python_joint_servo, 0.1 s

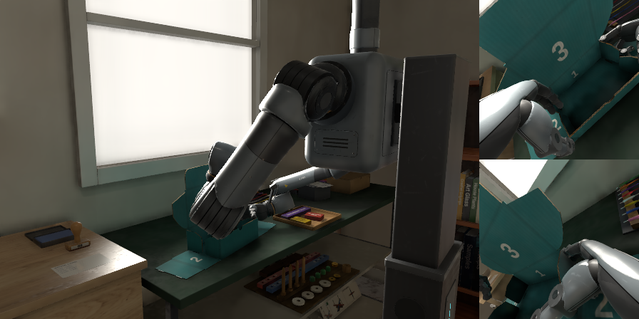R joints 21 38 -35 61 140 -47 -18, 555 -143 850, -15 97 -20, 98 11 -16, 96, tips 32 -30 113, 30 114 120, 6 110 125, -12 33 67. L joints 22 30 -51 114 18 -88 60, 470 52 922, -26 -3 -97, -97 3 26, 56, tips 17 -11 124, 27 -84 125, 6 -83 124, -13 -40 67. Torso joints 767. Base. Camera -291 869 1296, 63 -76 -16, -77 -63 0
right.servo_j([0.374, 0.668, -0.610, 1.059, 2.447, -0.825, -0.318])
right.gripper.move(0.096)
right.move_thumb(0.032, -0.030, 0.113)
right.move_index(0.030, 0.114, 0.120)
right.move_middle(0.006, 0.110, 0.125)
right.move_ring(-0.012, 0.033, 0.067)
left.servo_j([0.375, 0.532, -0.883, 1.998, 0.319, -1.539, 1.054])
left.gripper.move(0.056)
left.move_thumb(0.017, -0.011, 0.124)
left.move_index(0.027, -0.084, 0.125)
left.move_middle(0.006, -0.083, 0.124)
left.move_ring(-0.013, -0.040, 0.067)
torso.move(0.767)
base.move(0.000, 0.000, 0.000)

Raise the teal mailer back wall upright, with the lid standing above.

right.servo_j([0.368, 0.641, -0.591, 1.028, 2.445, -0.836, -0.371])
right.move_thumb(0.019, -0.028, 0.115)
right.move_index(0.029, 0.111, 0.122)
right.move_ring(-0.013, 0.033, 0.067)
left.servo_j([0.262, 0.694, -0.837, 2.092, 0.294, -1.399, 1.014])
left.gripper.move(0.057)
